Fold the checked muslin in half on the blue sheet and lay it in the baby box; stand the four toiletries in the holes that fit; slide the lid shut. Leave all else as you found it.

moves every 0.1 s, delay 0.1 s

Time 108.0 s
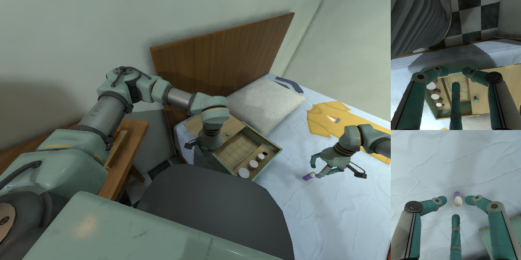C550 R646648310504599485404508527042t500471646i525514647m475514646e633560255 L511618319500600500414500552031t500523647i520488647m480489647e444551338

R495520500
R497521500
R498517500
R499510500
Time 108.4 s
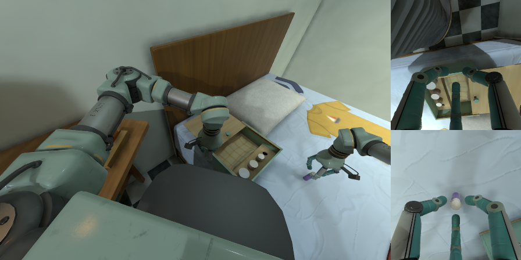C550 R645654310503599485404508527042t500471646i525514647m475514646e632565257 L511618319500600500414500552031t500523647i520488647m480489647e444551338

hold
hold
hold
hold
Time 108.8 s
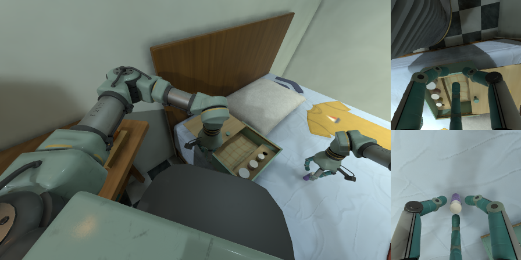C550 R645657310504599485404508527042t500471646i525514647m475514646e631566257 L511618319500600500414500552031t500523647i520488647m480489647e444551338

Rt500504500i495497500m504498500
hold
Rt500504500m504498500
Rt500504500i495497499m504498500
Rt500504500i495497499m504498500
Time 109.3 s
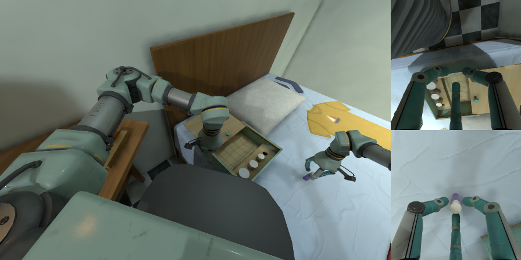C550 R645657310504599485404508527031t500476646i520511647m479512646e631566257 L511618319500600500414500552031t500523647i520488647m480489647e444551338

Rt500504500i495497500m504498500
Rt500504500i496498500m504498500
Rt500504500i496498500m504498500
Rt500504500i496497500m504498500
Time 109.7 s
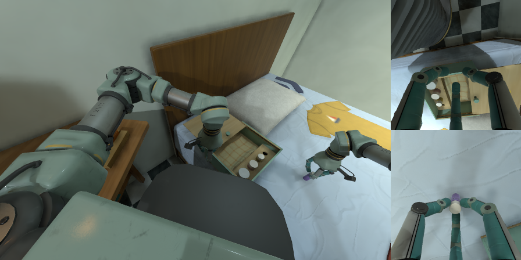C550 R645657310504599485404508527022t500480646i515509647m483510647e631566257 L511618319500600500414500552031t500523647i520488647m480489647e444551338

Rt500499500i500499500m504497500
R499495499t500503499i496497498m504497498
R499488499t500508496i489494493m509494494
R499475499t500512494i485492491m513493492
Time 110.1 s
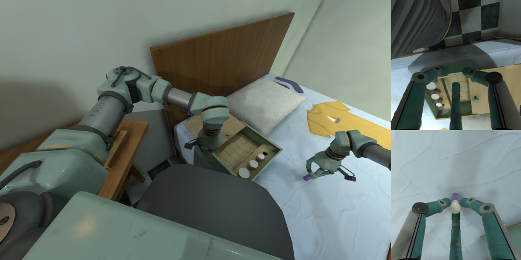C550 R645656310504599485404508527020t500481647i515508647m485509647e631566257 L511618319500600500414500552031t500523647i520488647m480489647e444551338

R499460499t500509496i488494494m510495495
R495449502i490494495
R488443506m510494495
R477443513e500467508
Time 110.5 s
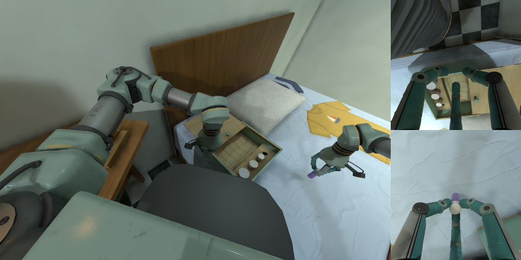C550 R644645311504599485404508527018t500482646i513508646m485509646e634560255 L511618319500600500414500552031t500523647i520488647m480489647e444551338

R465447521e495471516
R453453529
R445460534500500499500
R441469537
